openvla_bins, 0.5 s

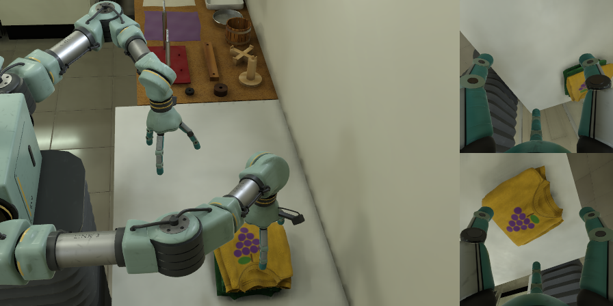R 66 206 1220, -6 70 71, -78 41 -47, 142, tips 0 -82 147, 71 41 146, -71 41 147. L -172 -3 1390, 5 79 61, 95 -23 23, 142, tips 0 82 147, 71 -41 146, -71 -41 147. Base. Camera 1995, 6 -70 -71

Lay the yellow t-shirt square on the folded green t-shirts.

127 127 128 128 128 128 255 128 128 128 128 128 128 128 128 128 125 127 128 129 128 130 255 128 128 128 128 128 128 128 128 128 128 128 128
